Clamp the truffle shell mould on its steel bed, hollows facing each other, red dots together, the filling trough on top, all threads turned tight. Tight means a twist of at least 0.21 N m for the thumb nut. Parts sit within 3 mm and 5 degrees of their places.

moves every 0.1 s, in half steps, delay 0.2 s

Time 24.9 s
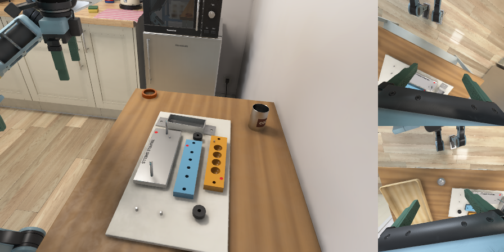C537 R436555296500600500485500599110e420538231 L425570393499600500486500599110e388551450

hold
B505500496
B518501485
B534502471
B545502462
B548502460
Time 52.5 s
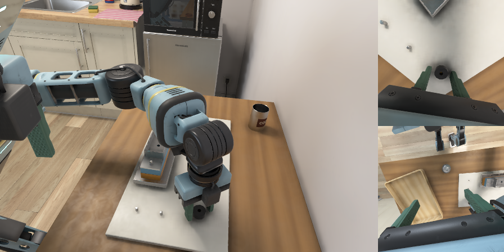C537 R456555285500600500500500600110e430538222 L511629329499600500589500545045e462577388

hold
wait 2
L500486500500500500490
L499466502
L497440503
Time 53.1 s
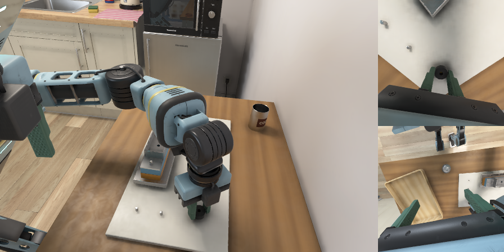C537 R456555285500600500500500600110e430538222 L510629329499600500589500545029e462577388

L490422507e492454500
L471420521e490450528
L452432538
L437460555
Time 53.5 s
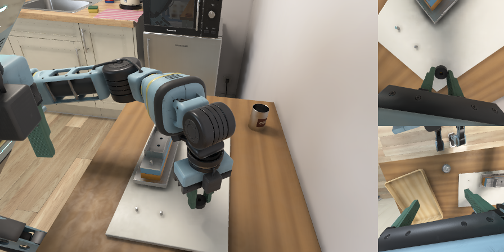C537 R456555285500600500500500600110e430538222 L510617330499600500589500545029e461571388

L426484562
L421498565501500502500
L424502563e473494586
L432502556
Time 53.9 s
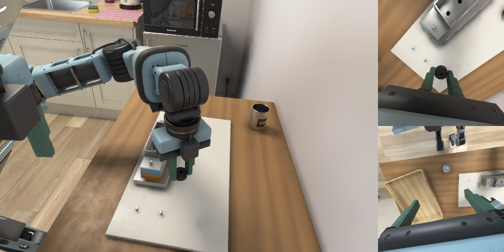C537 R456555285500600500500500600110e430538222 L497607340500600500589500545029e458566405

L443504546
L465510529
L481516515
hold
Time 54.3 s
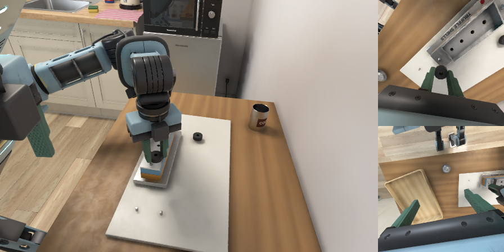C537 R456555285500600500500500600110e430538222 L481607354500600501589500545029e452566424

L498504501
hold
hold
hold
hold
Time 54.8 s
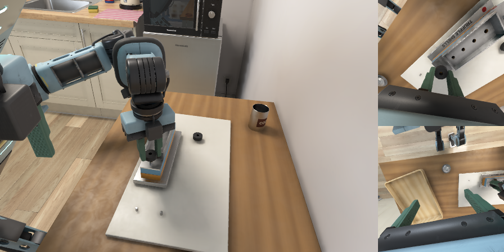C537 R456555285500600500500500600110e430538222 L480609355499600501589500545029e452566425

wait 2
L500502500
L501504498
L502508499
L502508501
L500508500
L500510500
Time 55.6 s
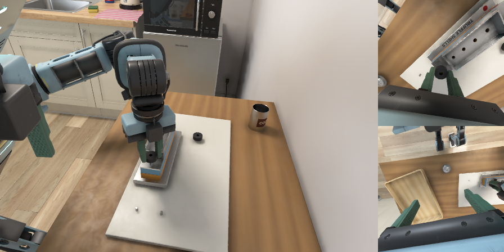C537 R456555285500600500500500600110e430538222 L480610355499600501589501545029e452567425

L500510500
L500508500
L500508500
L500506500
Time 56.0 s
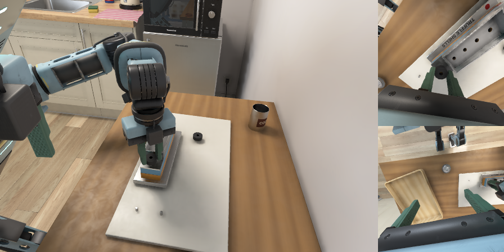C537 R456555285500600500500500600110e430538222 L480612355499600501589500545029e452568425

L500500500
hold
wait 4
L500500500500546500500
L500500500500590500500
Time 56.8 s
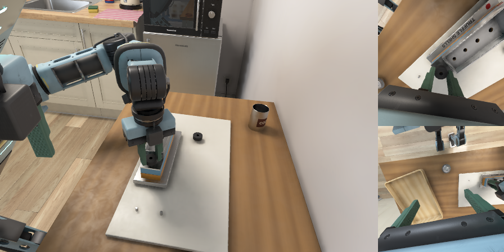C537 R456555285500600500500500600110e430538222 L480613355499600501589500546029e452568425

L500500500500606500500e502510501
L500500500500608500500
L500500500500608500500
L502500501499600502500e505512497
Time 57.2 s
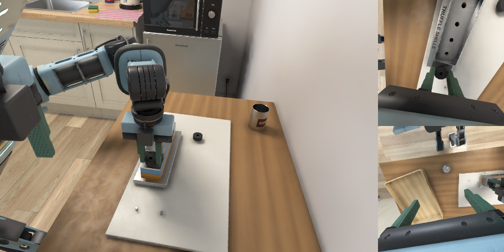C537 R456555285500600500500500600110e430538223 L480613355499600501599501483029e453571425

L502500501499564502500
L502500501500528500510
L502504501500508500506
L502506501500494500500
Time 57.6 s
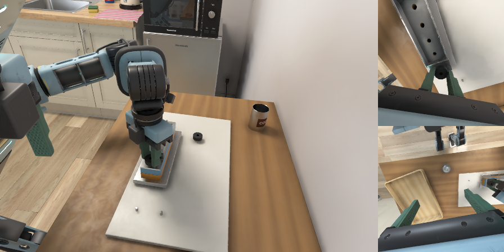C537 R456555285500600500500500600110e430538222 L480613355499600501571501430036e453573425

L500506500500454500500
L498502499500414500500e498492499
L500500500500396500500
L500500500500394500500e496484501
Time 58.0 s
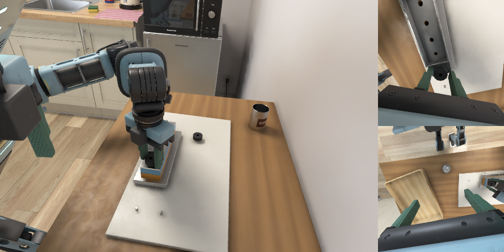C537 R456555285500600500500500600110e430538222 L480614355499600501585501448039e454574425

L500500500500392500500
L500498500500398500500
L500500500500434500500e498490499
L500500500500480500488
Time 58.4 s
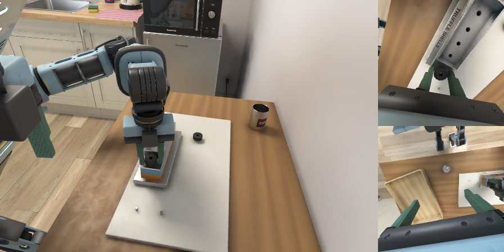C537 R456555285500600500500500600110e430538222 L480614355499600501594501534035e453570425

L500500500498538499500
L500500500500586500500
L500500500500604500500e503508497
L502500501500608500500
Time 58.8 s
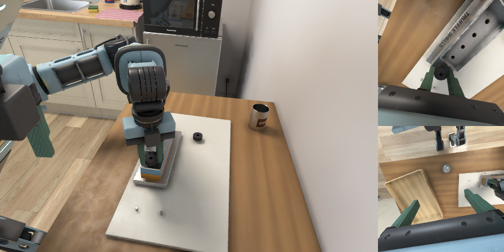C537 R456555285500600500500500600110e430537222 L480614355499600500597501524031e453570425

L502500501500608500500
L502500501500602500500e504508499
L502500501500566500500
L502500501500520500510
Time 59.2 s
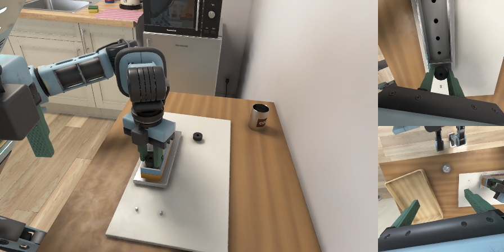C537 R456555285500600500500500600110e430538222 L480614355499600501584501446031e453573425

L502500501500462500504
L502500501500416500500
L500500500500396500500e496484501
L500500500500392500500
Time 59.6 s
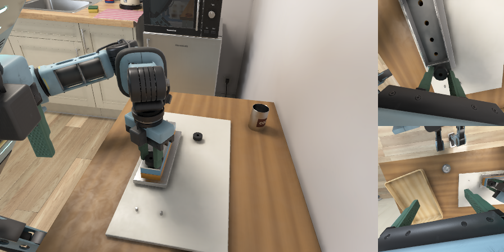C537 R456555285500600500500500600110e430538222 L480614355499600500590501456035e453573425

L500500500500392500500
L500500500500398500500
L500500500500434500500
L500500500500480500488e497494503
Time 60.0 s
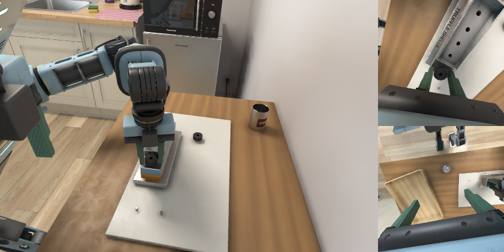C537 R456555285500600500500500600110e430538222 L480614355499600501597500526035e453571425

L500500500500538500500
L500500500500586500500
L500500500500604500500e502508499
L502500501500608500500
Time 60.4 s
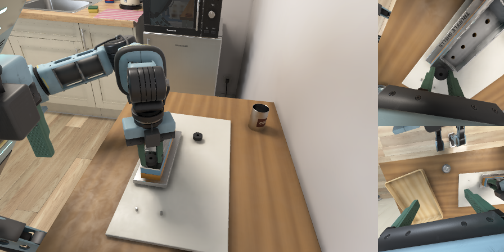C537 R456555285500600500500500600110e430538222 L480614355499600501597501524029e453570425

L502500501500608500500
L502500501500602500490e502510499
L502500501500566500500
L502500501500520500510
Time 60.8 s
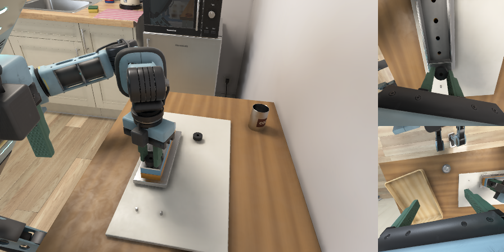C537 R456555285500600500500500600110e430538222 L480614355499600500584501446029e453573425

L502500501500462500506
L502500501500416500500
L500500500500396500500e496484501
L500500500500392500500
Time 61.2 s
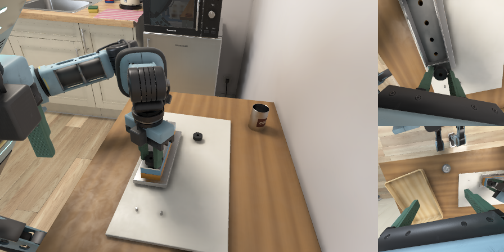C537 R456555285500600500500500600110e430538222 L480614355499600500585501448035e453574425

L500500500500392500500
L500500500500398500500
L500500500499434502500
L500500500499480502488e498492501
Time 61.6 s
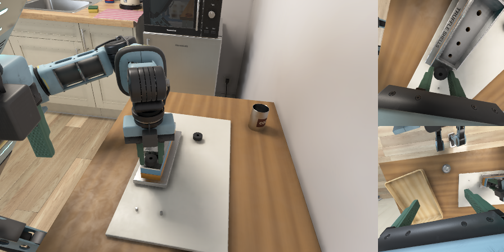C537 R456555285500600500500500600110e430538222 L480614355500600500597500526035e453571425

L500500500500538500500
L498500499500586500500
L498502499500606500500e505516497
L500500500500608500500
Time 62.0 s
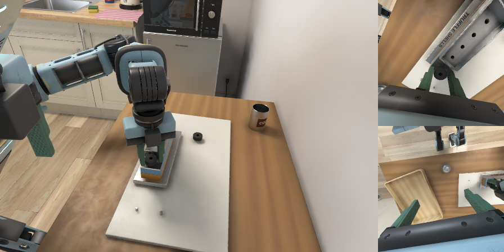C537 R456555285500600500500500600110e430538222 L480614355499600500597501524035e452570425

L500498500500606500500e502508499
L502500501500600500500
L502500501500566500500
L502500501498528499500
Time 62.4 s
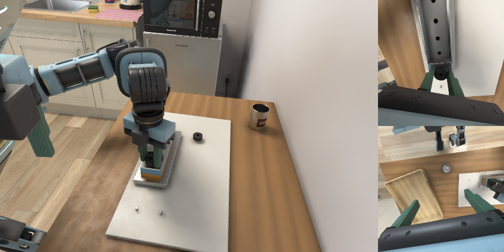C537 R456555285500600500500500600110e430538222 L480614355499600501584501446031e453573425

L502500501500508500490
hold
hold
L500500500500500500500
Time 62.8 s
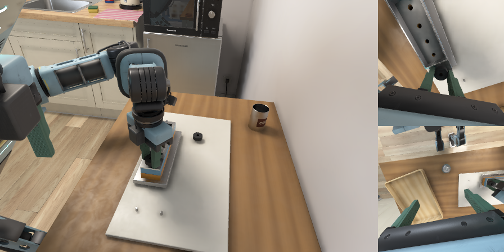C537 R456555285500600500500500600110e430538222 L480614355499600500570501429030e454574425

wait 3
Re500500500 L502500501501452498510e493472504
L502500501501406498504e491464502
L500498500500392500500
L500500500500394500500e495486503
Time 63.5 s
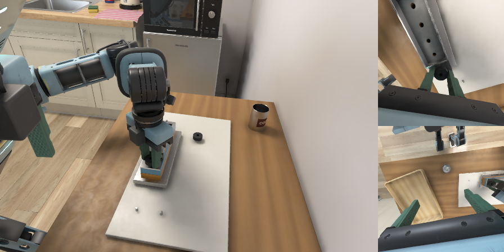C537 R456555285500600500500500600110e430538222 L480614355499600501579501439037e453572425

L500500500500392500500
L500500500500398500500e493480502
L500500500500434500500
L500498500500480500488
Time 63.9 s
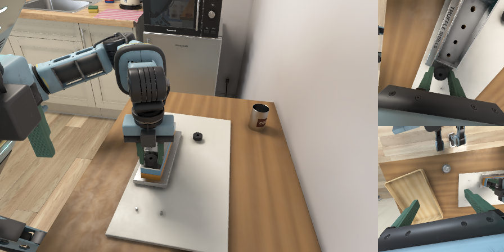C537 R456555285500600500500500600110e430538222 L480614355499600501599501517034e452568425

L500500500500538500500
L502500501500586500500
L501500502500606500500e504514499
L501500502500608500500
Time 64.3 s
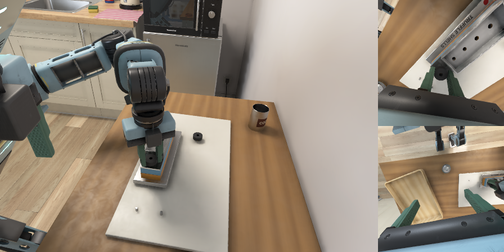C537 R456555285500600500500500600110e430538222 L480614355499600501595500533030e452567425

L502500501500608500490
L502500501500600500500e501510502
L502500501500564500500
L502500501500518500510
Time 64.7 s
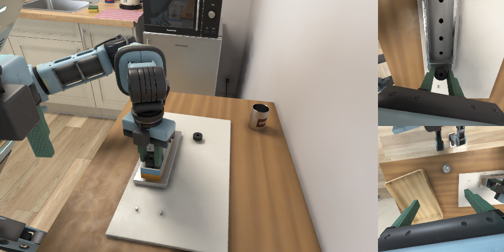C537 R456555285500600500500500600110e430538222 L480614355499600501584501445030e453571425

L502500501500462500505
L500500500500416500500
L500500500500396500500e495486503
L500500500500392500500
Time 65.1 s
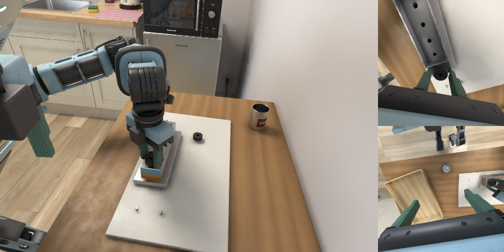C537 R456555285500600500500500600110e430538222 L480614355499600500580501440037e453571426

L500500500500392500500e496484499
L500500500500400500500
L500500500500434500500
L500500500500480500488
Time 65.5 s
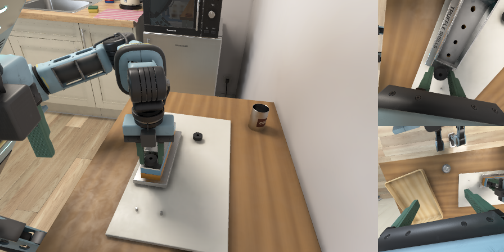C537 R456555285500600500500500600110e430538222 L480614355499600500599501516035e452568426

L500500500500538500500e500500500
L502500501500586500500
L502500501500606500500
L502500501500608500500e504514499
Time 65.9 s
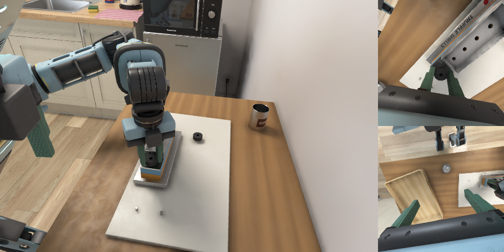C537 R456555285500600500500500600110e430538222 L480614355499600501595501532031e452567426

L502500501500606500490
L502500501500600500500
Re499500502 L502500501500566500500e502506501
L502500501500520500510
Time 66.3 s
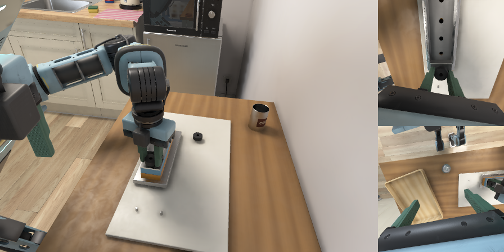C537 R456555285500600500500500600110e430537222 L480614355499600500584501446030e453572425

L502500501500462500505
L500500500500416500500
L500500500500396500500e495486503
L499500502500392500500
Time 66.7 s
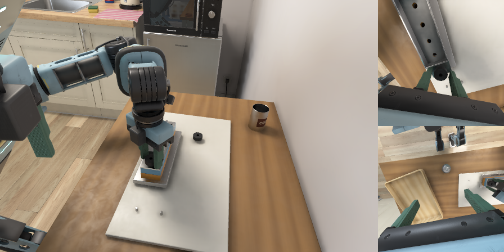C537 R456555285500600500500500600110e430537222 L480614355499600500585501448035e453571426

L500500500500392500500e496484499
L498500499500398500500
L498500499500434500500
L500500500500480500488
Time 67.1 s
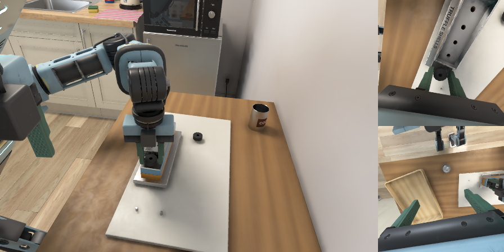C537 R456555285500600500500500600110e430538222 L480614355499600500597500526035e452567426

L502500501500538500500e500500500
L502500501500586500500
L502500501500604500500
L502500501500608500500e505514497
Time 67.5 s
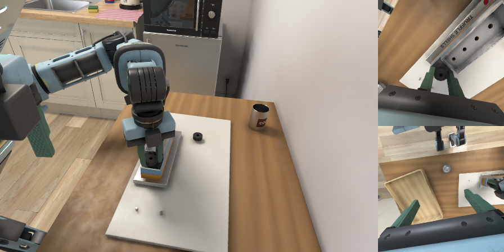C537 R456555285500600500500500600110e430538222 L480614355499600501595500532031e452567426

L500498500500608500490
L500498500500600500500e502508499
L500498500500566500500
L500500500500522500510
